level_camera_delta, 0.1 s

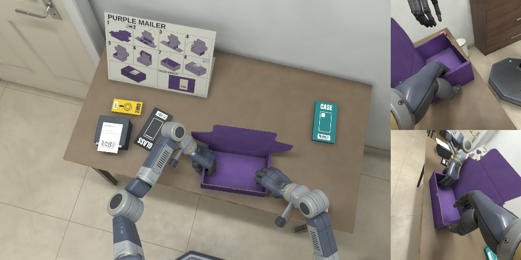R 233 1358 240, -6 100 6, -71 -9 70, 46, tips 15 16 125, 21 77 125, 4 77 125, -13 78 122, -27 80 110. L 17 1477 318, -1 95 -32, -97 7 25, 3, tips 16 -40 123, 17 -58 124, 4 -57 124, -13 -56 120, -27 -55 108. Base. Camera 2279, -1 95 32, 100 1 0

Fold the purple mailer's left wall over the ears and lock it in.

R500500499500500500499i500501501m500500500r500500500l499500500 L500500500500500500497t503472487i503519492m501508496r500502499l500499501 B500500500
